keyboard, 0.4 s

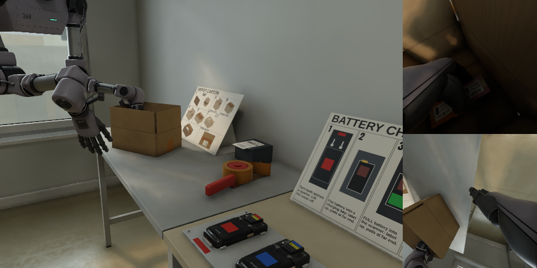R -364 242 1023, 2 14 99, 9 99 -14, 30, tips 56 104 74, 30 143 97, 5 154 102, -20 144 97, -44 122 85. L -317 394 1338, -34 94 -5, -80 -26 54, 43, tips 15 -15 125, 23 -73 126, 5 -72 126, -12 -43 55, -28 -40 51. Base. Camera 434, 0 26 96, 100 -1 0

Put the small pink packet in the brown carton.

L> z5 thumb 0 3 0 index 0 -4 0 middle 0 -4 0
